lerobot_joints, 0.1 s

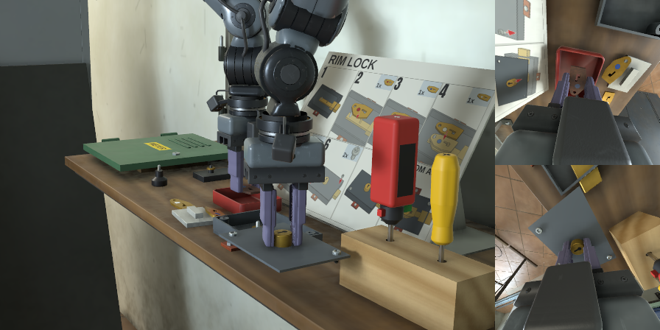R joints 70 23 -124 91 -48 -19 88, 367 -139 71, 0 0 -100, 93 -37 0, 25. L joints 64 18 -115 57 -50 -4 44, 499 186 46, 0 0 -100, -100 -1 0, 32. Torso joints 709. Base. Camera -102 -873 367, 48 85 -23, 87 -49 1
{"right_j1.pos": 69.7, "right_j2.pos": 22.9, "right_j3.pos": -124.3, "right_j4.pos": 90.6, "right_j5.pos": -47.7, "right_j6.pos": -19.2, "right_j7.pos": 88.2, "right_grip.pos": 27, "left_j1.pos": 64.5, "left_j2.pos": 18.3, "left_j3.pos": -114.9, "left_j4.pos": 57.4, "left_j5.pos": -49.6, "left_j6.pos": -4.3, "left_j7.pos": 43.7, "left_grip.pos": 34, "t1.pos": 709.0, "forward.pos": 0.0, "left.pos": 0.0, "turn_left.pos": 0.0}

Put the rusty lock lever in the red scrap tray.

{"right_j1.pos": 69.9, "right_j2.pos": 23.0, "right_j3.pos": -124.2, "right_j4.pos": 90.9, "right_j5.pos": -47.8, "right_j6.pos": -19.2, "right_j7.pos": 88.3, "right_grip.pos": 0, "left_j1.pos": 64.1, "left_j2.pos": 17.9, "left_j3.pos": -114.9, "left_j4.pos": 56.5, "left_j5.pos": -49.4, "left_j6.pos": -4.1, "left_j7.pos": 43.4, "left_grip.pos": 0, "t1.pos": 709.1, "forward.pos": 0.0, "left.pos": 0.2, "turn_left.pos": 0.0}
